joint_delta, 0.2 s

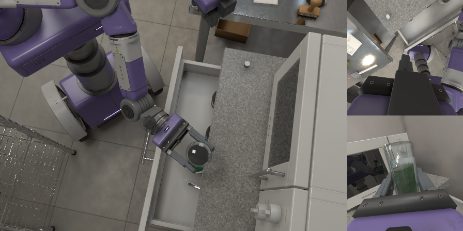R joints -61 104 -55 90 40 -65 -143, 628 99 260, 95 26 17, 28 -96 -11, 60. L joints 10 8 0 113 -23 59 3, 378 296 371, 0 0 -100, 0 -100 0, 0. Torso joints 280. Camera 675 -11 1040, -22 14 -97, 56 83 0

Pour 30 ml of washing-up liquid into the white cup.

R502520499481514502479490 L501501500499500500499500
